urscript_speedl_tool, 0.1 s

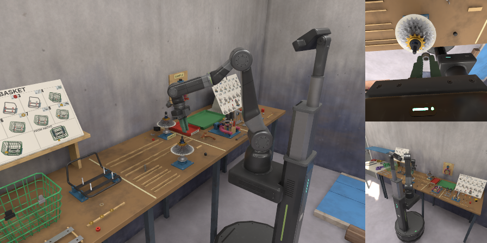R 9 602 1362, 23 96 -15, 62 -2 78, 14. Base. Camera 812, 0 38 93, 100 1 0

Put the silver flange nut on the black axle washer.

speedl(in_tool([0.009, -0.077, 0.015, -0.08, -0.05, -0.36]), a=5)
rq_move(239)
set_base([0.000, 0.000, 0.00])
